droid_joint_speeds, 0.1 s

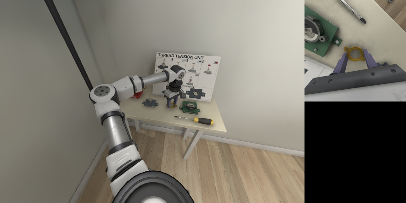R joints -37 100 88 98 80 90 81, 746 -117 26, 0 0 -100, -60 80 0, 49. Torso joints 538. Base. Head 1 42. Camera 253 2 496, 74 2 -67, 2 -100 0

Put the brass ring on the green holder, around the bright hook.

[-0.01, 0.02, -0.02, 0.00, -0.02, 0.02, 0.00, 0.65, 0.000, 0.000, 0.000, 0.00, 0.00, 0.00]
